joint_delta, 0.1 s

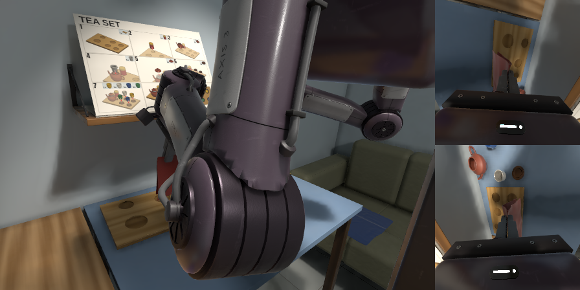R joints 8 19 -43 116 -26 -89 -18, 430 -33 277, 45 1 -89, -89 0 -45, 2. L joints -15 17 -12 125 -25 -80 -45, 428 165 275, 45 0 -89, 89 0 45, 2. Torso joints 930. Base. Camera -108 430 502, 74 -59 -31, -61 -79 5

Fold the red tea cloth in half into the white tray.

R496503505503499503498498 L505507490500504498507498 B500490500
